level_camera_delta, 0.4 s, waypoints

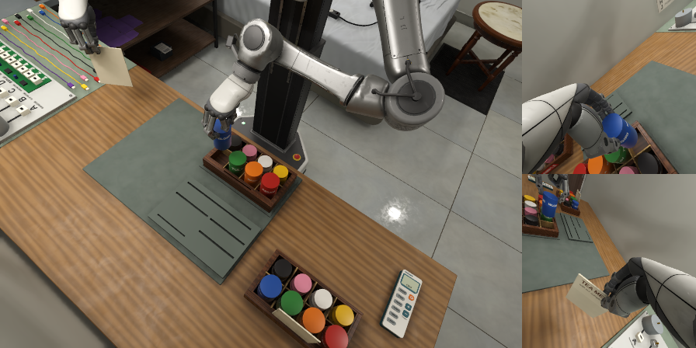R -425 548 726, 0 100 -1, 7 -1 -100, 0, tips 18 46 133, 25 60 134, 7 58 132, -11 43 71. L -47 576 489, 0 100 0, 66 0 75, 42, tips 14 -20 134, 26 -78 135, 7 -78 135, -11 -47 60. Base. Camera 770, 8 85 52, 100 -10 0

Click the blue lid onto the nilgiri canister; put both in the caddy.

R500500500500500500500t504520491i498490496m499491495r500500500 L500541498498500501485t505458486i497521494m499521493r500500500 B500500500
